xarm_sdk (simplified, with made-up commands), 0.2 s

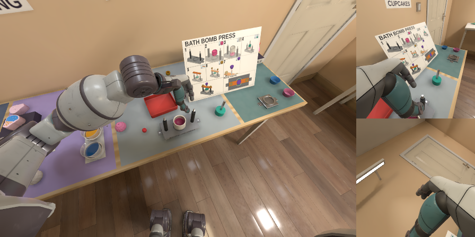R 528 -434 655, 63 78 5, 76 -62 20, 119, tips 21 -14 152, 30 130 154, 6 130 155. L 533 -12 158, -13 -43 -89, -97 25 3, 27, tips 21 -25 153, 22 -91 155, 9 -55 93. Base. Head 4 59. Camera 191 6 591, 52 4 -85, 8 -100 0
right.set_servo_cartesian([528.0, -434.5, 654.7, 77.0, -78.3, 153.9])
right.set_gripper_position(850)
right.move_thumb(21.3, -13.6, 151.9)
right.move_index(30.0, 129.6, 153.6)
right.move_middle(5.7, 130.2, 154.5)
left.set_servo_cartesian([532.9, -12.1, 157.9, 178.4, -26.7, -103.6])
left.set_gripper_position(194)
left.move_thumb(21.2, -25.3, 153.4)
left.move_index(21.8, -90.9, 154.8)
left.move_middle(8.8, -54.7, 93.3)
base.move(0.0, 0.0, 0.0)
head.move(4.5, 58.7)

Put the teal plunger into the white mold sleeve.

right.set_servo_cartesian([528.0, -435.0, 654.2, 77.2, -78.5, 153.7])
left.set_servo_cartesian([546.9, -60.3, 168.4, 177.3, -29.8, -112.1])
left.set_gripper_position(152)
left.move_thumb(21.2, -27.2, 153.4)
left.move_index(22.8, -85.9, 154.8)
left.move_middle(8.8, -54.8, 93.4)
base.move(0.1, 0.1, 0.0)
